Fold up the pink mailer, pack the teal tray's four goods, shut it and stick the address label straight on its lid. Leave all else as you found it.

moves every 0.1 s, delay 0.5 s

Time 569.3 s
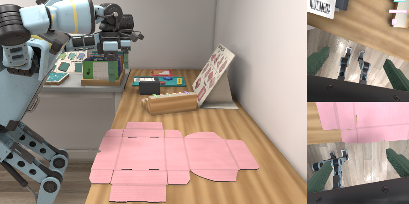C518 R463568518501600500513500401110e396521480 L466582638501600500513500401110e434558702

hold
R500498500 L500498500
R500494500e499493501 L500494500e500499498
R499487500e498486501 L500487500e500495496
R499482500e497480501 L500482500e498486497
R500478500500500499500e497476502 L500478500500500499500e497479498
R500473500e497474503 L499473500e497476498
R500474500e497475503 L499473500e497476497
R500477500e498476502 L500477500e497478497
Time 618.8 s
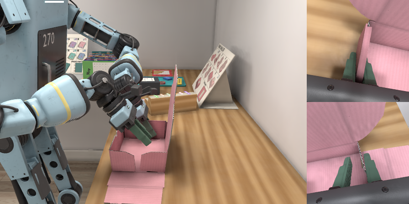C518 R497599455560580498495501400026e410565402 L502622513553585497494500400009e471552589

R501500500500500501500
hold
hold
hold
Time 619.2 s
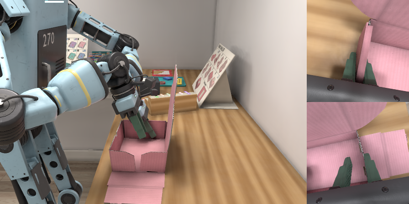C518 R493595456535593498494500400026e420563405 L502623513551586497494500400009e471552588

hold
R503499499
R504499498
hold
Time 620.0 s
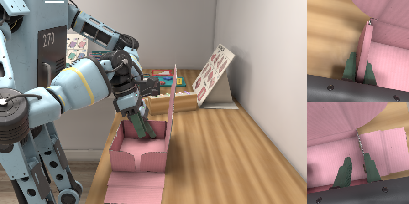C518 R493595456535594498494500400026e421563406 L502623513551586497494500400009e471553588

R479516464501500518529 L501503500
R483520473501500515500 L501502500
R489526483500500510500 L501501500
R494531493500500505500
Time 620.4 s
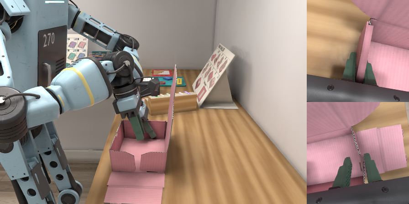C518 R490598449523597499493500400041e419561403 L502623513551586497494500400009e471553589

R498533501
R500522510
R501508515
R501501517
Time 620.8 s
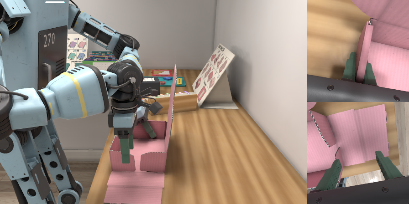C518 R482606438502600500493500400070e415559399 L502623513551586497494500400009e471553589

R500501513
R500499495
R500498474
R503498458
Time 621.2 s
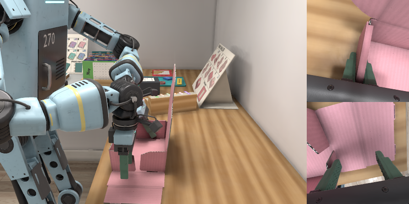C518 R482615441500600500493500400070e415563402 L502623513552585496494500400009e471553589

R506498451
R507498449
R507498450
R507498450
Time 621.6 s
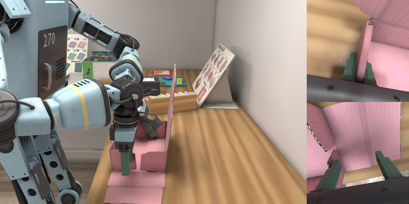C518 R482614439501600500493500400070e415562401 L502623513552586496494500400009e471553589

R507500452
R505510467 L500502501498500498500
R503519484 L500502501496499498500
R501525496 L500502501494500499500e500501509
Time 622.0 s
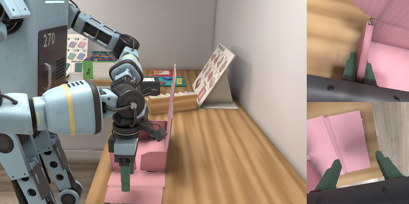C518 R485613417500600500493500400070e411555395 L502623513552586496494500400009e471553589

R500524501 L500502501494500499500
R500516505
R500505507
R500500507
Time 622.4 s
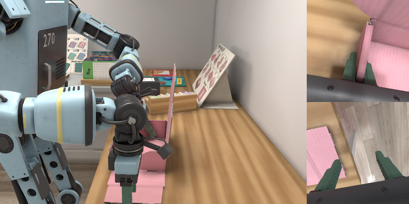C518 R487617402500600501493501400070e411553394 L502623513552585495494497400009e471553590

R500499508
R501492508 L500502499504500498500
R501484509 L500502499508500498500
R501478512e502492496 L500502498506501498500
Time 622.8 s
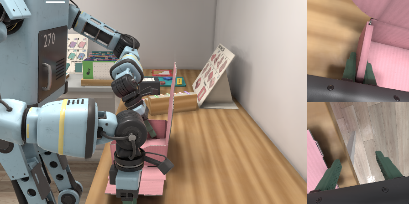C518 R487624404501600500493500400070e411556396 L502623514551585491495492400009e471553593

R501477512e503491496
R501485509
R500495505
R500500502
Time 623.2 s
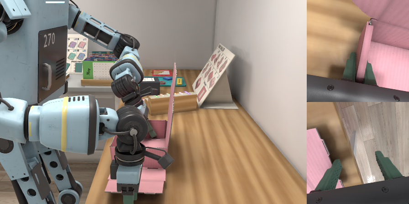C518 R487620407501600500493500400069e411556396 L502623514552586496495499400009e471552589

hold
R501499503
R501491508
R501482515
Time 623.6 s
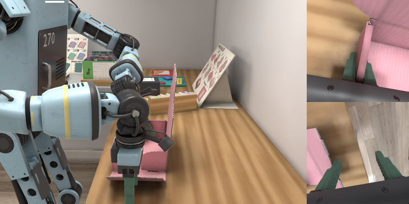C518 R487613410500600500493500400069e412553394 L502623514551586497495500400009e471552589

R502478520
R502480522
R502482524
R502484525
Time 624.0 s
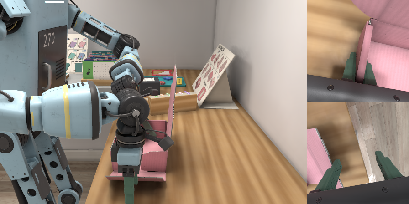C518 R487612411500600500493500400069e412553394 L502623514551586497495500400009e471552589

R502486527
R502489528
R502492528
R502494529
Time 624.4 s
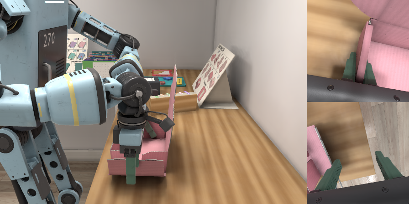C518 R488603420500600500494500400070e415553395 L502623514551586497495500400009e471552589

R502496529e514504510
R503498529e515499508
R503502529e515501509
R502506528
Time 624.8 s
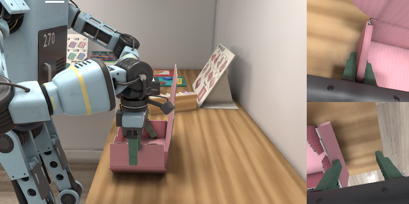C518 R489598431500600500494500400070e420555399 L502623514551586497495500400009e471552589

R501512526
R501515524
R501520520
R501523515
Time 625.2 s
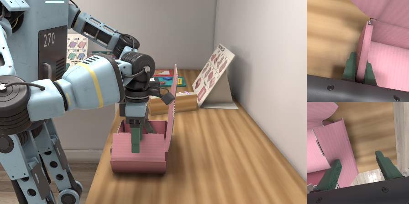C518 R490597444500600500494500400070e426555402 L502623514551586497495500400009e471552589

R501526508
R500528502
R499528493
R499527488499500499500
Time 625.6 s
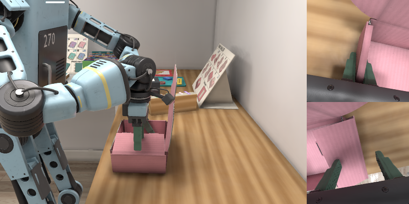C518 R490603454500600500493501400070e429560408 L502623514551586497495500400009e471552589

R503520490499500493500
R508510494499500486500
R510505496498500482500e481506494
R511505497498500481500
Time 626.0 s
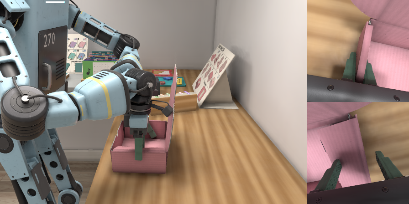C518 R491614456501600501493501400070e428564411 L502623514551586497494500400009e471552589

R511505497499500481500
R511505497499500481500
R510504498499500481500
R509503499499500482500
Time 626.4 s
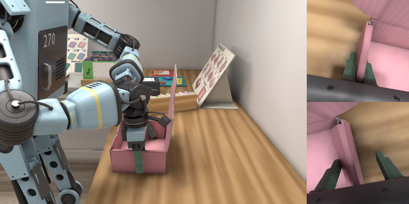C518 R493620453518598499493500400070e421566408 L502623513551586497494500400009e471552589

R506502499499500489500
hold
R501501499
hold
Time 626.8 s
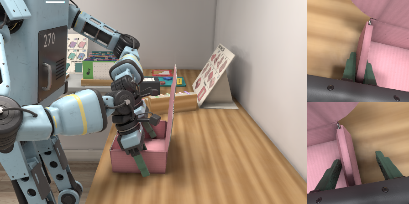C518 R498621452544590498494500400070e413568406 L502623513551586497494500400009e471552589

R500501500500500500460 L500502500500500498521
R500501503500501500460
R501501507500501500460 L500502500
R501500505500500500460 L500500500
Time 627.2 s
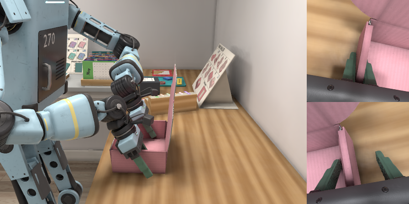C518 R499622452553585497494500400070e410569406 L502623513551586497494500400009e471552589

R501499501499500500460 L500498501
R501499498499500500472 L500494501
L500490500
L500488500
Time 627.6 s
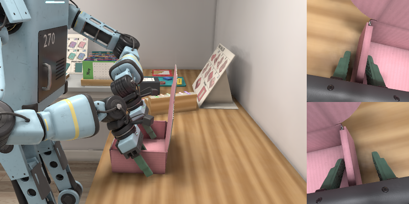C518 R499622454553585497493501400042e410570407 L502623513552585497494499400030e471552589

L500489500
L500493499
hold
L500500500
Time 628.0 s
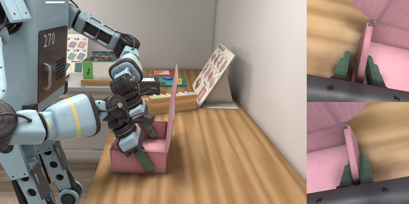C518 R499622454553585497493501400009e411570407 L502620513553585497494500400030e472551589

hold
hold
hold
R499501500
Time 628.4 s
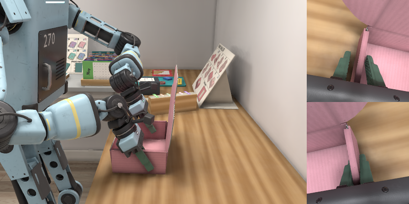C518 R499622454553585497493501400009e411570407 L502617513553585497494500400030e472550590

R498502500 L499500500
R498502500
hold
L500500500
R499502500
R499502500500500500506 L500491500e503492500
R499504500 L498471500500500502500e508483502
R500506500 L493455498501500507500e510477504
R500508500 L484453496501500515500e510477501
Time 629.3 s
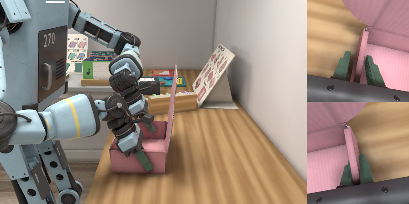C518 R499622454553585497493501400009e410570407 L502617513553585497494500400030e472550590

R500511500 L482461495501500518500e508480499
R500513500 L489479497501501512500
R499515500
R500515500
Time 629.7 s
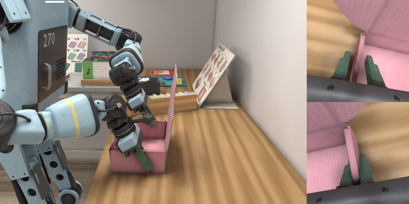C518 R499622454553585497493501400009e410570407 L500606513549587497494500400030e475544591

R500516500
hold
hold
hold
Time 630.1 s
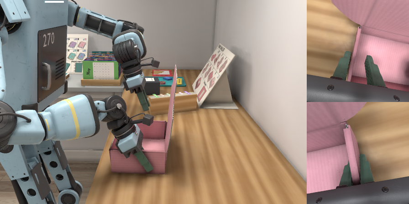C518 R499623454552585497493501400010e410570407 L495596512534594498493500400030e477539591

L502499499
hold
L503499499
L504499499
L504499499
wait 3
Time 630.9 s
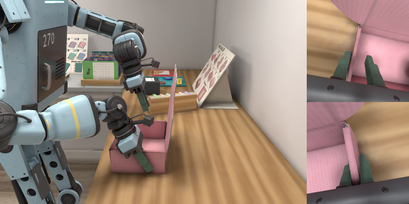C518 R499623454552585497493500400010e411570408 L495596512534594498493500400030e477539590

R500508500500500499521
R500499500
R501483500
R500467500499500498500
R496459501500500503500e510486491
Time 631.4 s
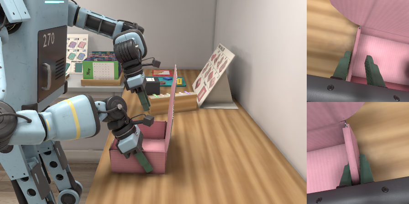C518 R499623454552585497493500400009e411570407 L495595512534594498493500400030e477539590

R491459503500500508500e516484493
R488458505500500513500 L500502500500499500500
R486459506501500514500
R490476504501500510500
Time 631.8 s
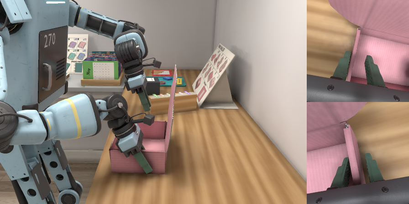C518 R499618454552586497493500400030e411569406 L496595512534594498493500400030e477539590

R496493501
hold
hold
hold
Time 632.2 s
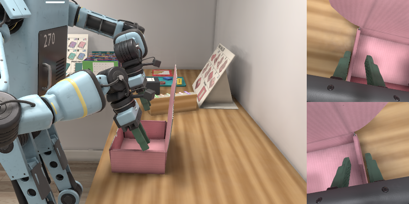C518 R494599456540592497493500400030e419562404 L496595512534594498494500400030e477538590

hold
R500497487500500507500 L494501524501506502540
R499493474501500513500 L488502548502512503540
R499490469501501515500 L487503559502514503540e491493562
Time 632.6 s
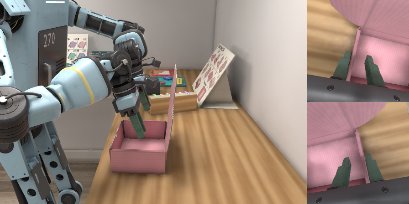C518 R493595456535594498493500400030e421562404 L496595512534594498494500400030e477539590

R499491469501501516500 L486504559502514504527e486490561
R499490468501501516500e510483494 L486503558503513504500e481489559
R499490470501500515500e510478492 L485502558503513504500e476488557
R499495482500500510500e507484494 L485503558503513504500e472487556
L486503558503513504500
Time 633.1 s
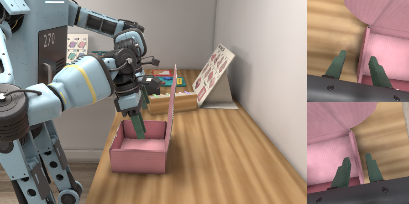C518 R492593449523597499493501400030e422558402 L493595525532595496483502402061e475537608

R499501500 L486503558503514504500
L486502557502514504500
L486502557502513504500
L486502558503513504500
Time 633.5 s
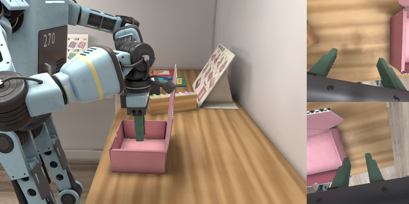C518 R492589436501600501492501400030e426550399 L488596550526596494463504407081e466532633

L487503558503513504500
L486503557503514503500
L486503557503514503500
L486502558502513504500
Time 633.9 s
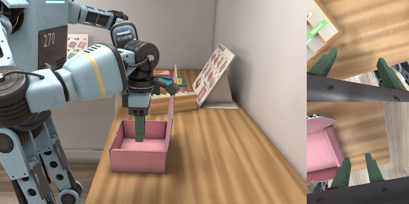C518 R492589436500600500492500400030e426550399 L482597576520598493444505417081e447526654

L487502558502513504500
L488502553503513503500
L492501533502508502500
L497500511501503501500
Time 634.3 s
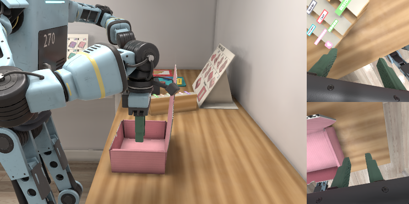C518 R492589436500600500492500400030e426550399 L477598601514599494428506430081e426520667

hold
hold
hold
hold
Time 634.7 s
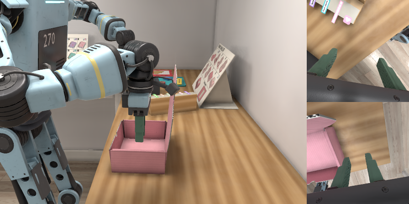C518 R492589436500600500492500400030e426550399 L472599625508600495417504445081e410515671

L499501501
hold
L499501501
hold
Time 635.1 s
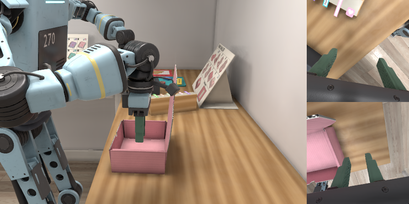C518 R492589436500600500492500400030e426550399 L472599626508600495416504446081e410515671

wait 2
B500501500
B500504499
B499508498
B499511498
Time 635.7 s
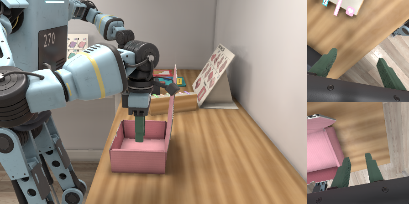C518 R492589436500600500492500400030e426550399 L471599626508600495416504446081e410515671

L499501501 B499515497
B499518496
B499522496
B499525496
B498527495
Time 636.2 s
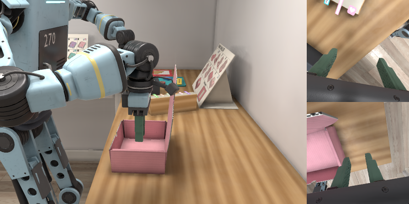C518 R491589438500600500492500400030e425550402 L472599628508600496416504446081e410515674

B498530494
B498532493
B498534493
B498536493
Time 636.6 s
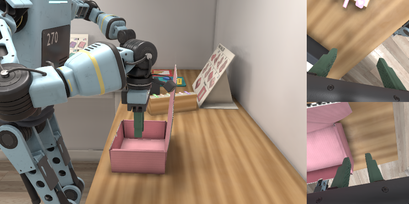C518 R490589446500600500491500400030e424550410 L473599637508600496415504447081e412515683

B498537492
B498537492
B498538492
B498539493
